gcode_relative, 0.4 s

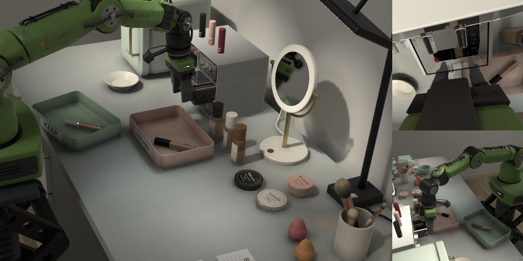R 587 165 81, 11 0 -99, 0 -100 0, 50. Camera -147 -1313 968, 40 75 -52, 90 -44 5

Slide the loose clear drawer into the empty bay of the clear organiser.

G91 G1 X23.4 Y0.5 Z-4.8 A0.0 B-11.6 C0.0 S49.7
